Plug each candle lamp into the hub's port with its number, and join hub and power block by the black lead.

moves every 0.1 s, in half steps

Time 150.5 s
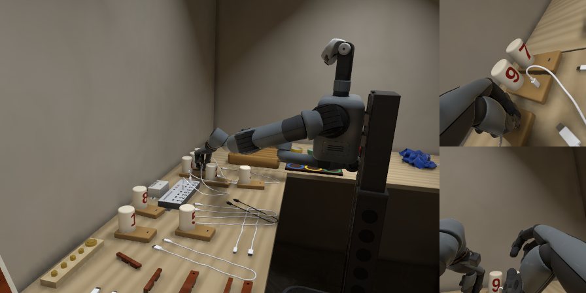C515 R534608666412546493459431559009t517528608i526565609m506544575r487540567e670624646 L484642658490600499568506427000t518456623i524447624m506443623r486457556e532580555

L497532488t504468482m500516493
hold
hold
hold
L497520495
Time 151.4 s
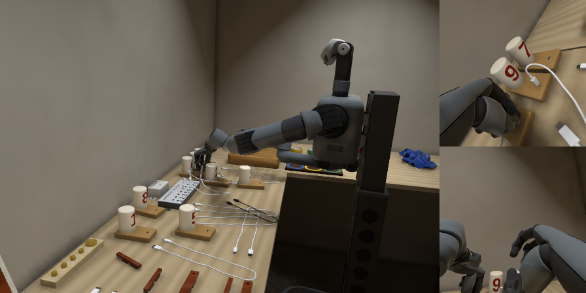C515 R533609666412547493459431559009t517528608i526565609m506544575r487540567e670624646 L483643657491600498568505427000t519457623i524446624m506442624r486457556e532580555

Li500499500
Lt499501500i500498500m500498500
Lt499501500i500498500m500498500
Lt499507500i501494500m500494500r500501502
Lt498513500i501492500m500490500r500501505
Lt498514500m500493501r500501505
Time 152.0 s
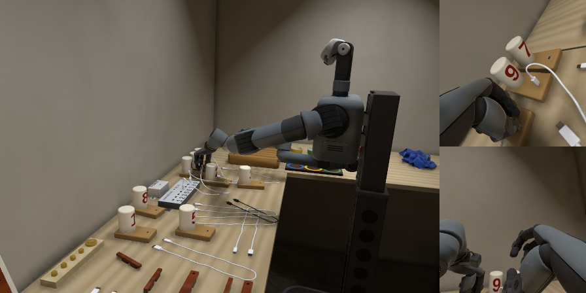C515 R533608666412547493459431559009t517528608i526565609m506544575r487540567e670624646 L483643657491600498568505427010t518464623i525439624m506435624r487458558e532580555

Lt499507500m500498500r500501505
L502498500m500503500r500501505
L502486500m500504500r500501505
L500468500t500502500i500497500m500500501e491478496
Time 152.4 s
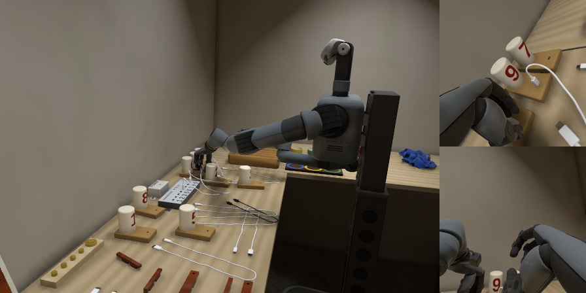C515 R533609666412547493459431559009t517528608i526565609m506544575r487540567e670624646 L483642657491600498568505427020t517471623i525436624m506434624r487459565e531580555

L500444500
L500432500m500498500
L500454500
L500484500
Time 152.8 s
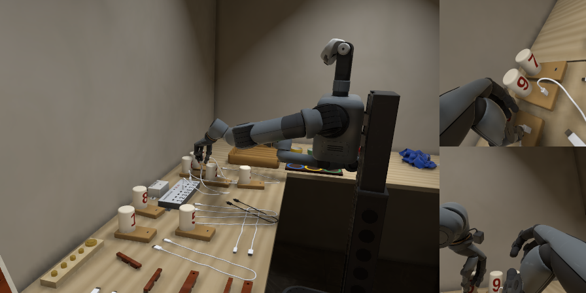C515 R533608666412547493459431559009t517528608i526565609m506544575r487540567e670624646 L483630657491600498568505427024t517473623i525433624m506433625r487460567e529574553

hold
hold
R490508510506496488500t500498500i500501500 L500484500t500503500i500497500m500497500
R480516519513492477500 L500466498t500505500i500495500m500495500
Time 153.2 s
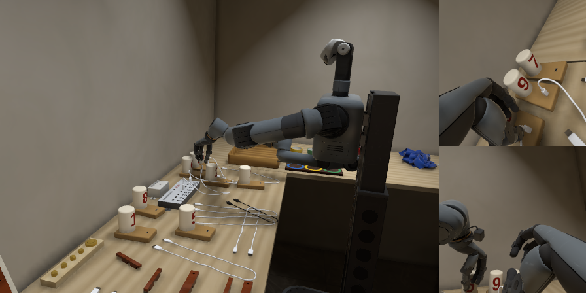C515 R532609666413549493456431558009t517528608i526565609m506544575r487540567e670623653 L484629657491600498568505427025t517474623i525432624m506432624r487460567e529573553

R475522526519490465500 L499454496502500500500
R475524526521490458500 L500452492506500499500
R474522522526488453500 L501454477514498499500
R474520520528484451500 L502460465522498497500e494496436
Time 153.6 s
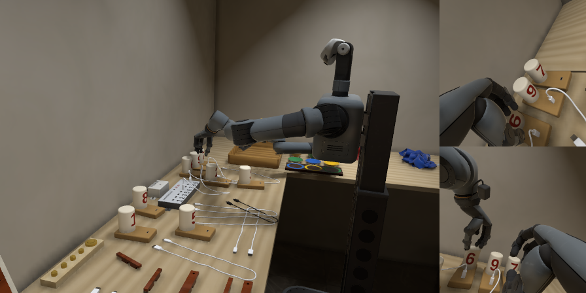C515 R527615672432573495432440542011t517527608i526566609m506544575r487540567e661610688 L484619656491600504568509428034t517478623i526428624m506428625r487460567e528570547

R474518520526478451500 L503464456527498494500
R476520520523472454500 L502466454529498493500
R478520521521466458500 L504470452534496495500
R476518522520462461500 L505470450536496496500
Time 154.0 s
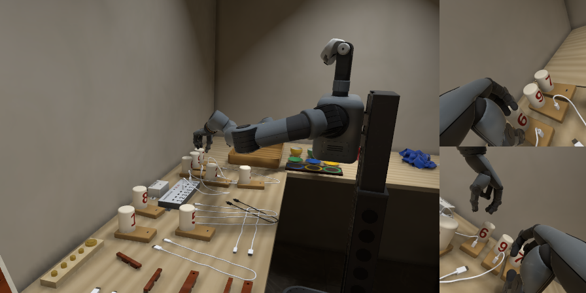C515 R523621675461592499409461516011t517527608i526566609m506544575r487540567e647587709 L484611647494597526570522432034t517478623i526428624m506428625r487460567e529573530

R476516522518460461500 L505474450538496494500
R476516520518460461500 L505476450539498493500
R475518518518460461500 L503476450539498493500
R477520515516458464500 L504476452539496493500
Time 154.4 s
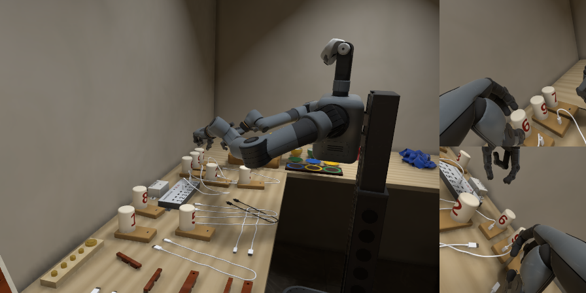C515 R519625680489599506402490483011t517527608i526566609m506544575r487540567e632570715 L485605637497586552573537443034t517478623i526428624m506428625r487460567e536580513

R479520515509452475500 L504478452539496493500
R482520518501446487500 L504478452539496493500
R482524520497442495500 L504478452540496495500
R480526521495442497500 L506478454538498496500
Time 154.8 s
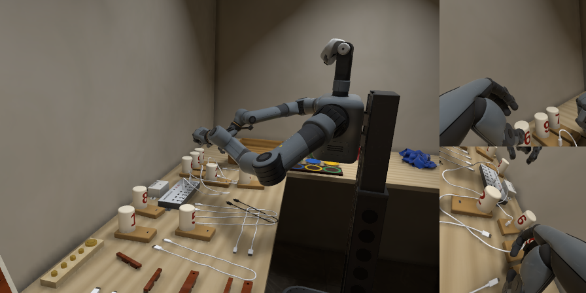C515 R515630684499600507416502446011t517527608i526566609m506544575r487540567e621567714 L486599627499567574576549457034t517478623i526428624m506428625r487460567e547590502

R478528521493442497500 L504478454536498494500
R480528519495446497500 L502478454534496495500
R481530516495452497500 L502480454530496495500
R485534516497460497500 L505478456526498496500
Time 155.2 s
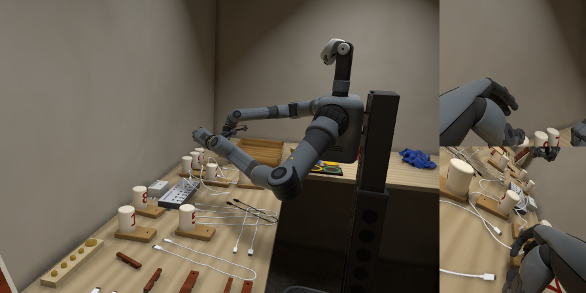C515 R510637688499600501444500417011t517527608i526566609m506544575r487540567e609573709 L487594617499547588579555472034t517478623i526428624m506428625r487460567e558599496

R490540510498472498500 L504480462520498498500
R495544507500486500500 L503484469514500497500
R499530504500494500500 L502490483508500498500
R500512502
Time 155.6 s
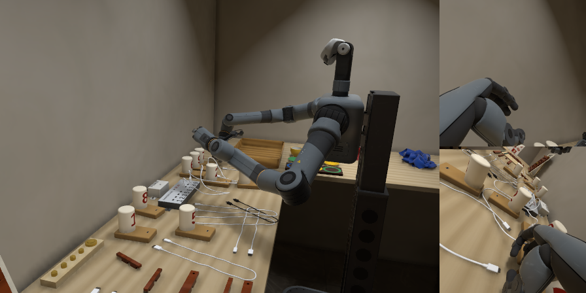C515 R509645689500600499456499410011t517527608i526566609m506544575r487540567e602577704 L488590610499537593580556478034t517478623i526428624m506428625r487460567e564600493

hold
hold
R506516499502500500500
R510532498502498500500
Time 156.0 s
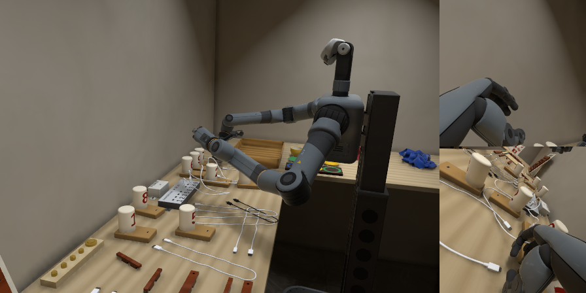C515 R509646689500600500456500410011t517527608i526566609m506544575r487540567e602578704 L488590611499537593580556479034t517478623i526428624m506428625r487460567e564601493

R511538495502496500500
R509534496 L500500500
R506528499500498500500
R502520500
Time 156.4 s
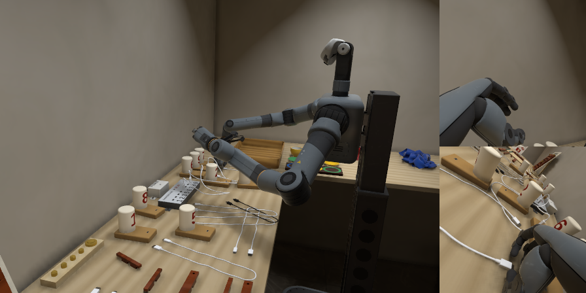C515 R511654688500600500458500409011t517527608i526566609m506544575r487540567e603581703 L488590611499537593580556479034t517478623i526428624m506428625r487460567e564600493

R500512500
R500504500
hold
hold
hold
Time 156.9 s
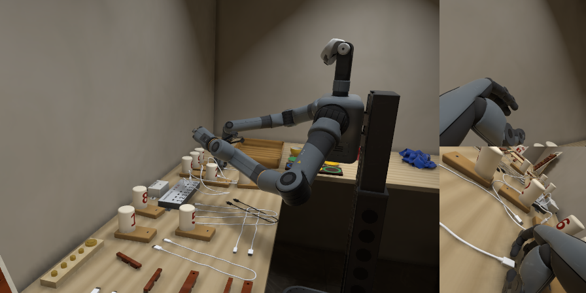C515 R511655688500600500458500409011t517527608i526566609m506544575r487540567e602582702 L488590611499537593580556479034t517478623i526428624m506428624r487460567e564600493

hold
R500500500
R500502500
R500504500
R500506500
Rt500505500i500495500
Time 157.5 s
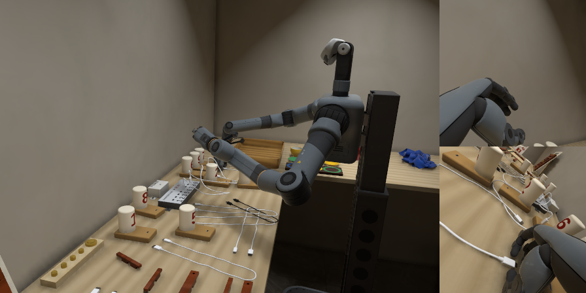C515 R511656688500600500458500409011t517527608i526565609m506544575r487540567e602582702 L488590611499537593580556479034t517478623i526428624m506428625r487460567e564600493

hold
R500504502i500495500
R502506502i500495500
Rt500501500i500495500
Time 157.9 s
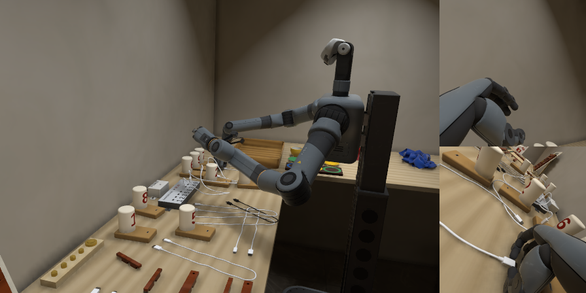C515 R511656688500600500458500409003t517532607i525559609m506544575r487540567e602582702 L488590611499537593580556479034t517478623i526428624m506428625r487460567e564600493

Rt500501500i500495500
Ri500500501
Rt501502499i500498499m500500499r500500499
Rt501506497i500494496m500500497r500500497
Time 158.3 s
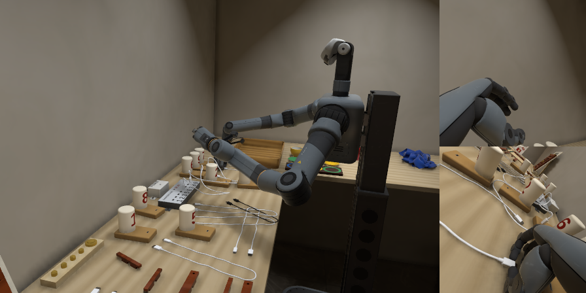C515 R511656688500600500458500409001t517532607i525557608m506544574r487540566e602582702 L488590611499537593580556479034t517478623i526428624m506428625r487460567e564600493

Rt501509496i499491495
Rm500500497r500500497
R500504502t501509497i499490496m500500497r500500497
Rt502510497m500500497r500500497
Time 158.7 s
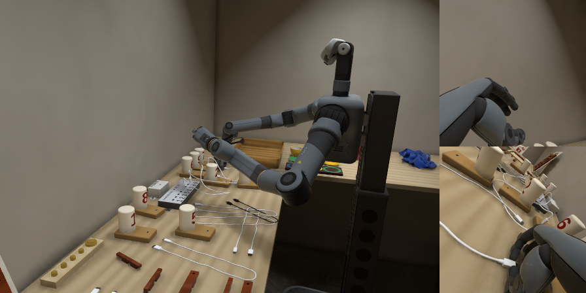C515 R511656688500600500458500409000t516533606i525556608m506544570r487541562e602582702 L488590610499537593580556479034t517478623i526428624m506428625r487460567e564600493

R500506502m500500497r500500497
Ri499491495m500500497r500500497
hold
Rm500500497r500501498
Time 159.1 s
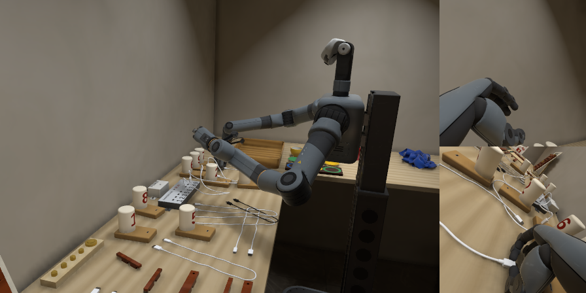C515 R511656688500600500458500409000t516534607i525556608m506544567r487541559e602582702 L488590611499537593580556479034t517478623i526428624m506428625r487460567e564600493

R500498502
R500482502
R500458500i499490494m500501498r500501499
R500434498
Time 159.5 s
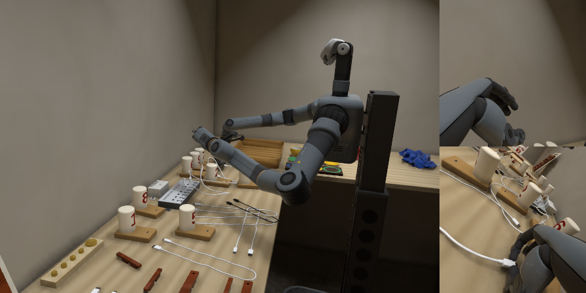C515 R511650688500600500458500409000t516534607i525556609m506545564r487542557e603581703 L488590611499537593580556479034t517478623i526428624m506428625r487460567e564601493

R501430494505506497500
R501444487513516493500
R498454480521526491500
R496460472524532488500
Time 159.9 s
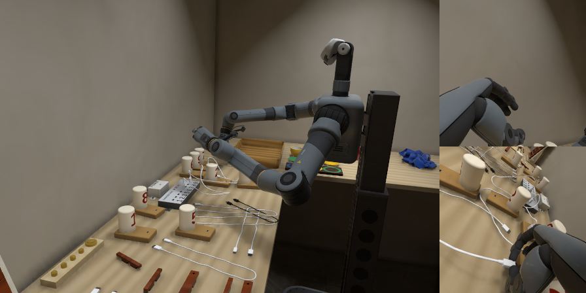C515 R511638686506599512446513417000t516534607i525556609m506545564r487542557e606574707 L488590611499537593580556479034t517478623i526428624m506428625r487460567e564600493

R496464464528538488500
R497468460531544485500e481466498
R495472458533546484500
R493476459535546484500
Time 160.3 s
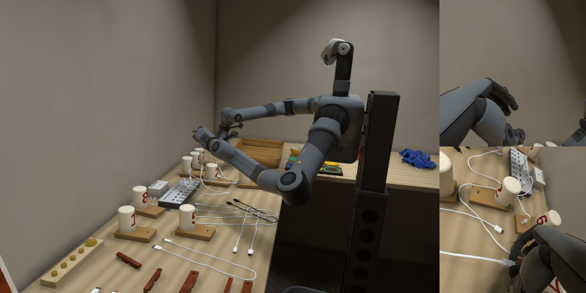C515 R511631678524592531427538444000t516534607i525556609m506545564r487542557e602567706 L488590611499537593580556479034t517478623i526428624m506428625r487460567e564600493

R495482458533546491500
R497484460527544500500
R500484463520542514500
R502482465513540532500
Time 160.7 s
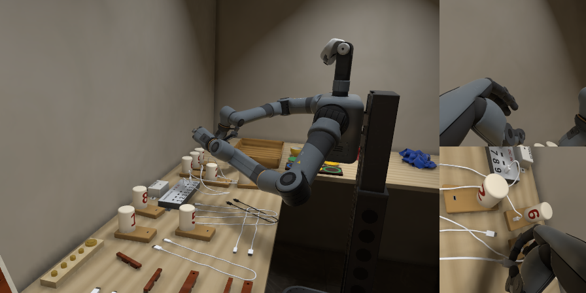C515 R510627670531587538412541478000t516534607i525556609m506545564r487542557e595566702 L488590611499537593580556479034t517478623i526428624m506428625r487460567e564600493

R505482466510536543500
R507484466508536545500
R505486466508536545500
R502486465510536545500e499522494
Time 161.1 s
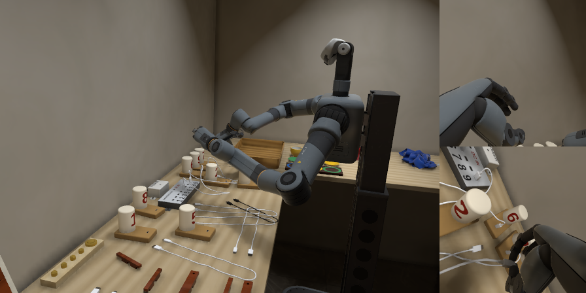C515 R511623663511592539401509506000t516534607i525556609m506545564r487542557e598570704 L488590611499537593580556479034t517478623i526428624m506428625r487460567e564600493

R502486465508534545500e491524488
R502486465504532546500e490532484
R505486466494526546500e502532491
R508486470482512549500e524528505
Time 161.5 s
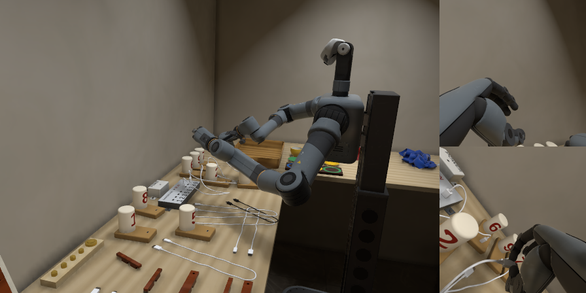C515 R510620655487592537407476527000t516534607i525556609m506545564r487542557e597576702 L488590611499537593580556479034t517478623i526428624m506428625r487460567e564600493

R508486472472502549500e540526514
R508486472468500550500
R507486468468500550500 L509500502
R507486466470500550500 L522504505
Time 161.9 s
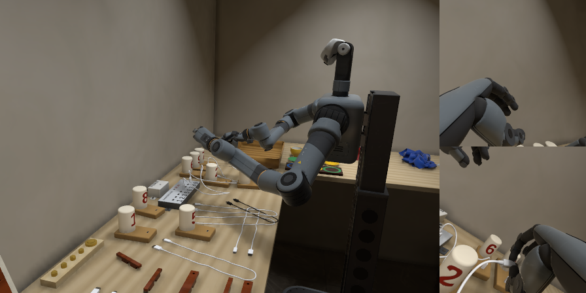C515 R511616648453587517422450537000t516534607i525556609m506545564r486542557e606583704 L489590611499537593580556479034t517478623i526428624m506428625r487460567e564601493

R504486464471500552500t504508497i499490493r500501499e530538495 L535508509
R504488462471500552500e522540489 L544508513
R505488460470498550500e517542484 L551510517
R505488458471498545500e507542478 L556512520502500500500
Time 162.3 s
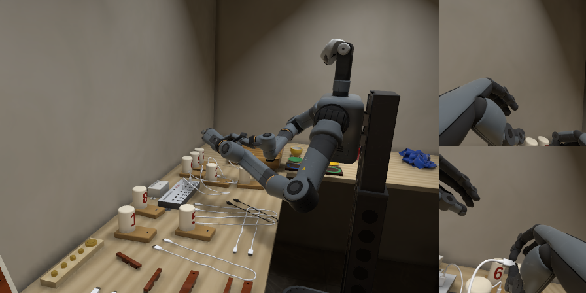C515 R511612639424565500444434550000t517534607i525556609m506545564r486543556e611591702 L499593614499537593580556479034t517478623i526428624m506428625r487460567e571607495

R503486458476500538500 L554518521
R501486461481500533500 L548526522
R499490469487500523500 L536534525
R499496486492500512500 L520540524
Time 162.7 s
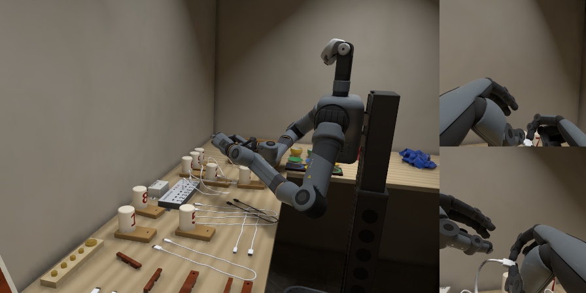C515 R511609632412547493458431559000t517534607i525556609m506545564r486543556e611599697 L508599619499536593580556479034t517478623i526428624m506428625r487460567e579615499

L507540523
L500534520
L499524513
L499510504
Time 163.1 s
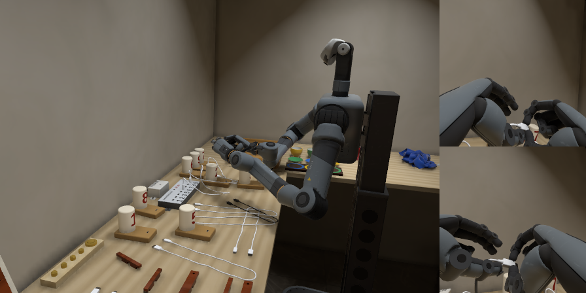C515 R511609632412547493459431559000t517534607i525556609m506545564r486543556e610599696 L509605623499537593580556479034t517478623i526428624m506428625r487460567e582619504

hold
hold
hold
L500500502
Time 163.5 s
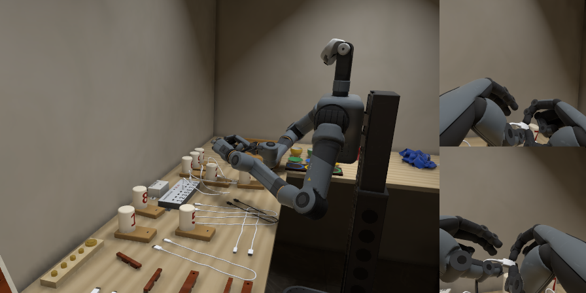C515 R511609632412547493459431559000t517534607i525556609m506545564r486543556e610599696 L508605623499537593580556479034t517478623i526428624m506428625r487460567e582619504

L502500502500498498500t500498500i500502500m500503500
L502500502501494487500t500497500i500501500m500501500
L503500503500490473500t501488498i500505499m500505498r500500498
L503500505500486463500t500498500i500503500m500502500r500501500e525520527
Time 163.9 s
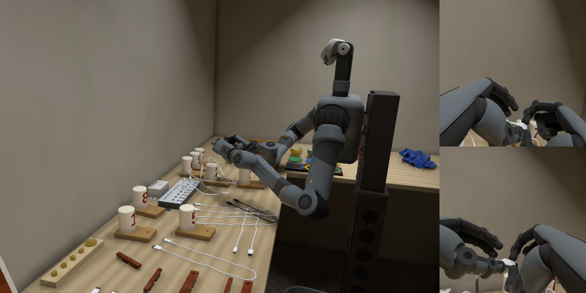C515 R511609632412547493459431559000t517534607i525556609m506545564r486543556e610599696 L509605623499536593588545483024t517472622i526431624m506431623r487460566e584621506

L503498505501482457500t501492498i500504499m500505499r500500499
L501500506499480451500t500504501i500499501m500500501r500500501
L503500505499480449500t500495500i500502500m500502500r500499500
L503500505500482455500t501486497i499507499m500506498r500500498
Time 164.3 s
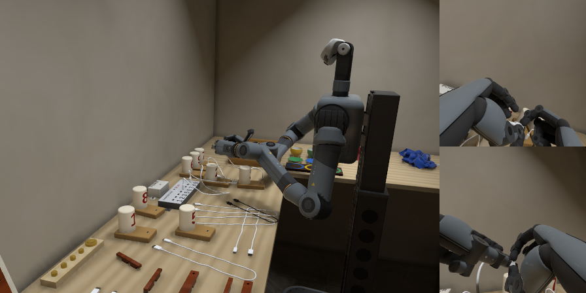C515 R511609632412547493459431559000t517534607i525556609m506545564r486543556e610599696 L510605625499537593599510497019t517469623i525433624m506434624r487459566e590626516

L502502508500484461500t500503501i500500501m500499500r500500501
L502502510499488469500i500497501m500497501
L501504512500492480500t499505502i500500501m500500502
L500502508500496490500t499498501i499506500m500503501
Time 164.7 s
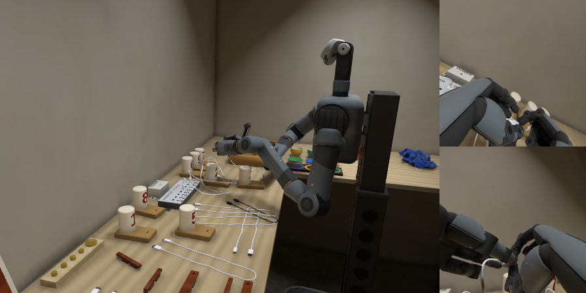C515 R511609632412547493459431559000t517534607i525556609m506545564r486543556e610599696 L510606627499537593599490505020t517471624i525434625m506434625r487460567e592628525

Lt500495500m500505500
Lt500495500i499506500m500505500
Lt500495500i499506500m500505500
Lt500496500i499506500m500505500
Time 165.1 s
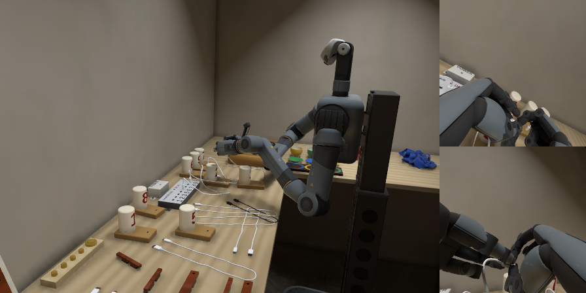C515 R511609632412547493459431559000t517534607i525556609m506545564r486543556e611599696 L510606627499537593599490506007t517465624i524442625m506440625r487460567e591629526

Lt500496500i499507500m500505500
Lt500495500i499507500m500505500
Lt500499500i499507499m500506500
Ri499489492 Lt501493498i499506498m500504498r500500499
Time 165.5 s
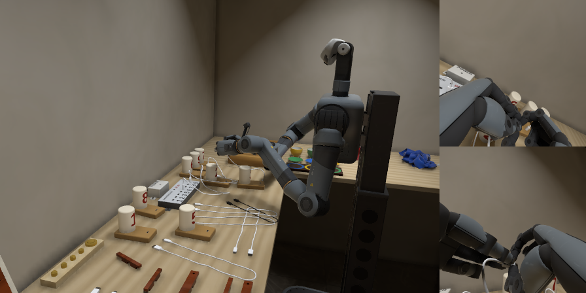C515 R511609632412547493459431559000t517534607i525555609m506545564r486543556e611599696 L510606627499537593599490506000t517463624i524449625m506445626r487460567e591629526

Lt502480493i499512496m500510495r500500497
Lt504469486i499516493m500514491
Lt504468484i499517492m500516491r500500497
Lt504469485r500500497
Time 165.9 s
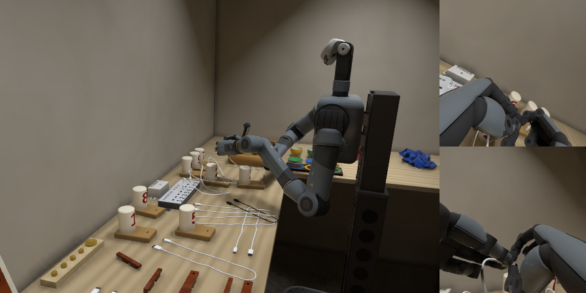C515 R511609632412547493459431559000t518534607i525555608m506545564r486543556e611599696 L510606627499537593599490505000t517460623i524451624m506445625r487460563e591629526

Rt502506498i500492495 Lr500500497
Rt501502499i500497498 Lr500500497
Rt500499500i500501500 Lr500500497
Rt500499500
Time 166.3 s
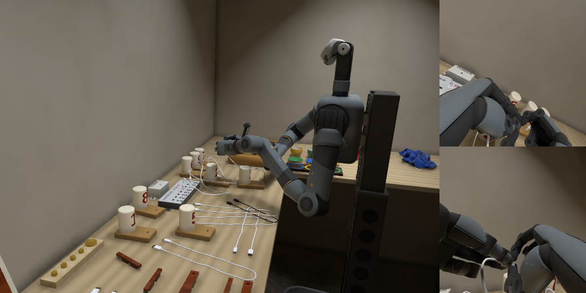C515 R511609632412547493459431559001t517532607i525556608m506545564r486543556e611599696 L510606627499537593599490506000t517460623i524452624m506445625r487460559e591629526

Rt500498500i500502500 Lr500499497
Rt500498500i500503500
Rt500495500i501508500m500500502r500499502
Rt500496500i501509501m500499505r500498506 Lr500499499
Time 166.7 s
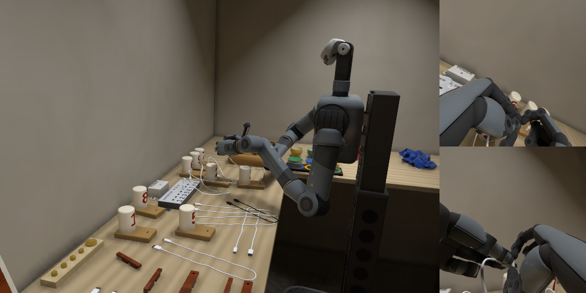C515 R511609632412547493459431559007t517529607i525561608m506545565r486543557e611599696 L510606627499537593599490506000t516460623i524452624m506445625r487459557e591629526

Rt500499500i501508501m500498507r500497506
Ri501505501m500499507r500498506
R502498500i500502500m500500506r500499505
R509496504i500498500
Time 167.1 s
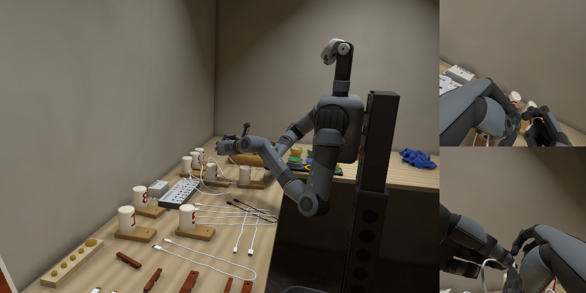C515 R511609632412547493459431559010t517529607i526567609m506544573r487540565e611599696 L510606627499537593599490505000t516460623i524452624m506445625r486458556e591629526

R521492510r500500502
R530490514m500500501
R532488513i500499500r500500501
R520492508
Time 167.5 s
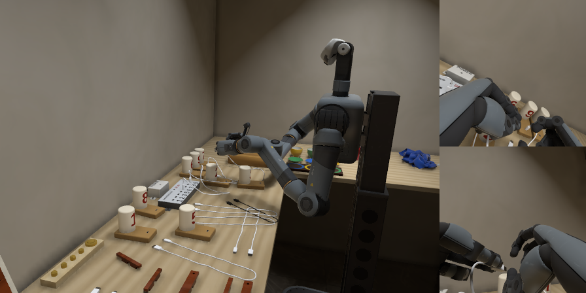C515 R517607635412547493459431559008t517529607i526565609m506544575r487540566e615598699 L510606627499537593599490505000t516460623i524452624m506445625r486458556e591629526

hold
hold
hold
hold
hold
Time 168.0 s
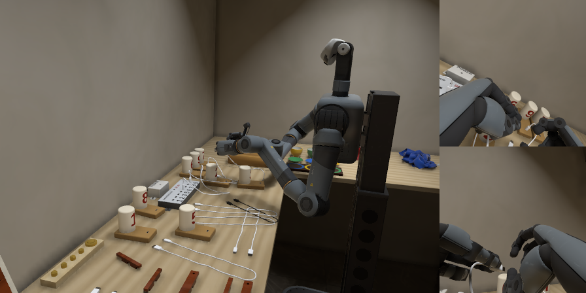C515 R517607635412547493459431559008t517529607i526564609m506544575r487540567e616597700 L510606627499537593599490505000t516460623i524452624m506445625r486458556e591629526

B500500496
B500500484
B500500466
R503500503e497492505 L503500503 B500500449
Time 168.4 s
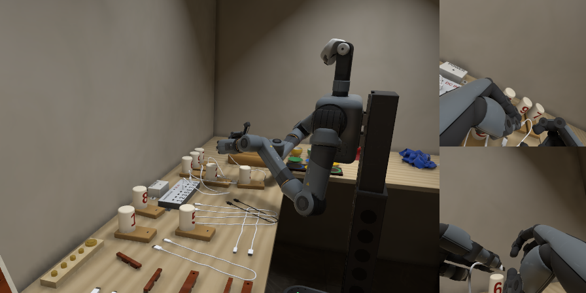C515 R520607642412547499462431562008t517529607i526564609m506544575r487540567e621598700 L513606635505537593599490499000t516460623i524452624m506445625r486458556e589629528

R503500505 L503500505 B500500438
B500500433
B500500433
B500500439
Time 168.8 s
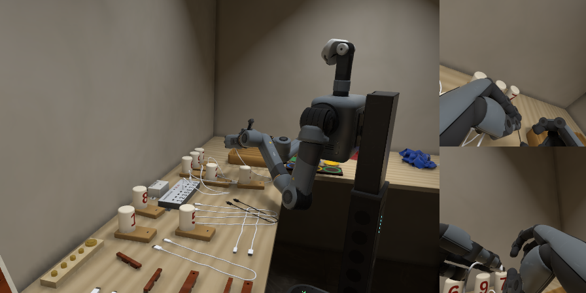C515 R534607664413547516475431568008t517529607i526564609m506544575r487540567e643596702 L526606659523537590597490480000t516460623i524452624m506445625r486458556e579629539

B500500449
B500500464
B500500482
hold
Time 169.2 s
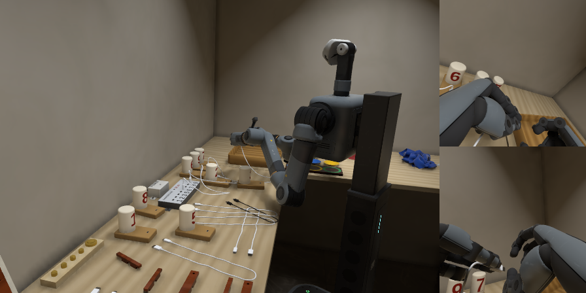C515 R543607674415547524482431570008t517529607i526564609m506544575r487540567e657596701 L533606669531537588595490471000t516460623i524452624m506445625r486458556e574629546

R497500497 L497500497
R497500497 L497500497
hold
hold
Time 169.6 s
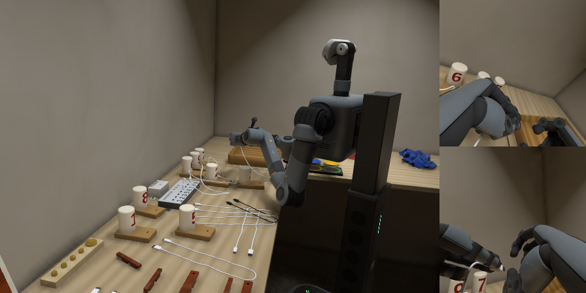C515 R542607673415547524481431570008t517529607i526564609m506544575r487540567e656597701 L532606668531537588595490471000t516460623i524452624m506445625r486458556e574629545

L498502502498500500500
R503500505 L481508515492504508500
R507502511 L464514531483510514500
R509502514 L452518541476514522500
